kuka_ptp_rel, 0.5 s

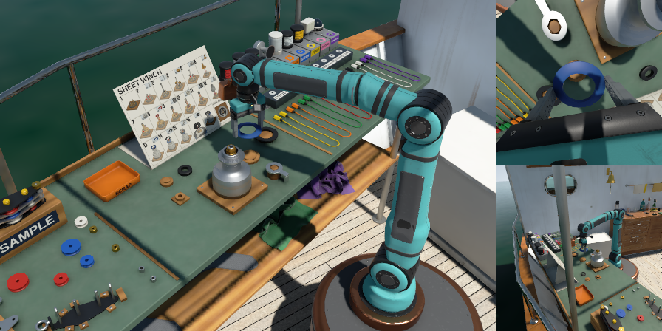R joints -25 -2 99 0 83 26, 585 241 141, 0 0 -100, 2 100 0, 90. Base. Camera -597 1037 1168, 64 -43 -64, -56 -83 0

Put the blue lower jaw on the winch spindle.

PTP_REL {A1 -10.03, A2 -0.90, A3 -4.13, A4 0.03, A5 5.06, A6 10.02}
GRIP(80.0)
